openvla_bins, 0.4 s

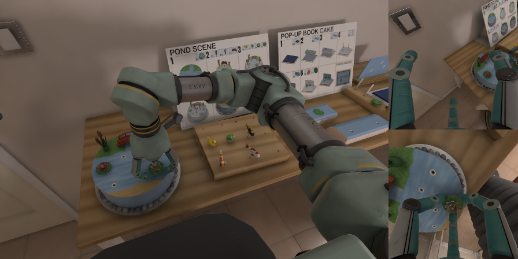R -101 100 507, -1 69 72, 32 69 -65, 39, tips 0 -28 146, 23 13 146, -24 14 146. L -418 -8 340, 19 -30 93, 96 -15 -24, 142, tips 0 82 147, 71 -41 147, -71 -41 147. Base. Head -19 46. Camera 550, 0 -69 -72

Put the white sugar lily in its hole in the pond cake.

128 135 135 128 128 128 44 128 128 128 128 128 128 128 128 128 128 128 128 128 128 128 255 128 128 128 128 128 128 128 128 128 128 128 128 128 128
